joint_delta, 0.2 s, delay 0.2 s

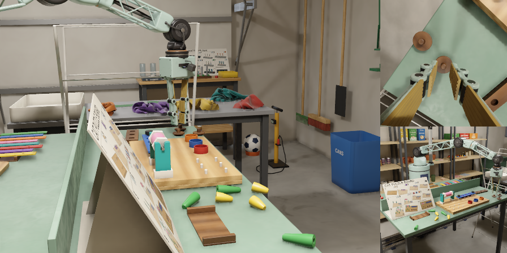R joints -16 73 41 0 67 -103, 1067 306 70, 0 0 -100, -87 -50 0, 30. Torso joints 229. Base. Camera 782 -1412 396, 18 96 -20, 98 -19 -2

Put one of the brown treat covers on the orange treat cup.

R501511512505471491500
